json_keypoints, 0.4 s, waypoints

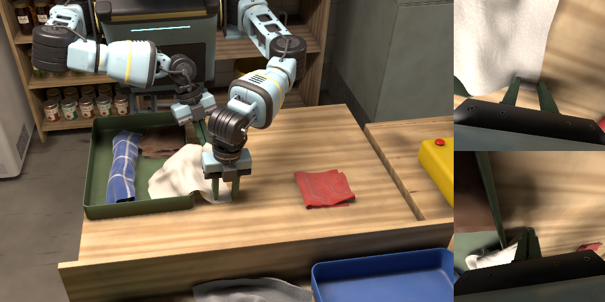R 456 91 46, 26 23 -94, -28 95 15, 2. L 639 122 16, 0 -5 -100, -6 100 -5, 36. Base. Camera 1494 21 832, -78 10 -62, 14 99 -1
{"right": {"points": [425.0, 63.9, 158.7, 458.9, 80.8, 44.2, 452.7, 101.7, 47.6]}, "left": {"points": [639.1, 128.0, 135.4, 636.8, 149.4, 14.2, 640.4, 93.9, 17.1]}, "base": [0.0, 0.0, 0.000]}

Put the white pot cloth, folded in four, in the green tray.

{"right": {"points": [425.1, 63.7, 158.7, 458.9, 81.0, 44.4, 453.0, 101.1, 47.7]}, "left": {"points": [638.5, 128.0, 131.3, 636.4, 149.3, 10.0, 640.1, 93.9, 13.0]}}
